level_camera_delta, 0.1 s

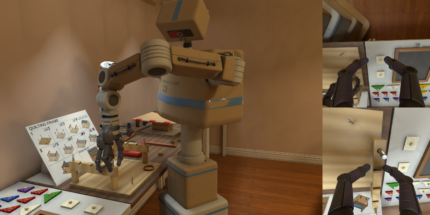R -255 445 1048, -11 99 -8, -37 -11 -92, 30, tips 0 -23 146, 0 24 147. L -178 366 888, 3 100 -2, -37 -1 -93, 37, tips 0 27 146, 0 -27 146. Base. Camera 548, -1 18 98, 100 3 0

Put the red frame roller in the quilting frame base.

R499488500500500500502t500498500i500501500 L500500500500500500501t500499500i500500500 B500500500
